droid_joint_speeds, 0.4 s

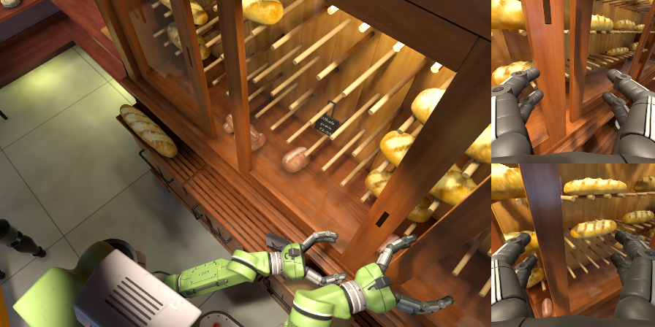R joints 6 -19 93 99 117 105 -120, 471 -362 555, 81 -58 -4, -58 -81 0, 114, tips 18 -65 147, 18 65 147, -18 65 147, -18 -64 147. L joints -45 -50 96 73 17 -36 93, 461 -200 348, 66 -75 -3, -75 -66 0, 91, tips 18 54 147, 18 -53 147, -18 -53 147, -18 53 147. Torso joints 825. Camera 125 -204 1330, 38 34 -86, 60 -80 -5

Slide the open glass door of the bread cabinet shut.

[-0.01, -0.01, 0.00, 0.01, -0.01, 0.00, 0.00, 0.09, 0.000, 0.000, 0.000, 0.000, 0.000, 0.000, 0.000, 0.000, 0.000, 0.000, 0.000, 0.000, 0.00, -0.01, 0.00, 0.01, 0.00, 0.00, 0.00, 0.27, 0.000, 0.000, 0.000, 0.000, 0.000, 0.000, 0.000, 0.000, 0.000, 0.000, 0.000, 0.000, 0.000]
